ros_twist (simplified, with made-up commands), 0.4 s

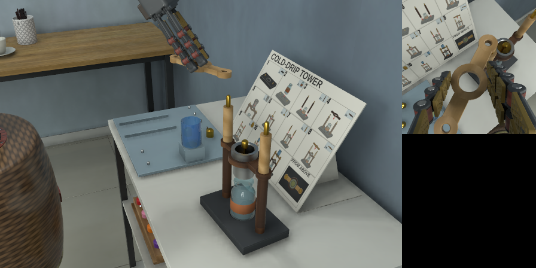R 539 -108 358, 39 -43 -82, -69 -72 5, 53. Base. Camera 83 -908 664, 44 76 -48, 86 -51 -2

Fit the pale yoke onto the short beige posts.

twist: {linear: {x: -0.008, y: -0.242, z: 0.008}, angular: {x: 0.02, y: -0.12, z: -0.56}}
gripper: {position: 0.044}
cmd_vel: {linear: {x: 0.000, y: 0.000}, angular: {z: 0.000}}
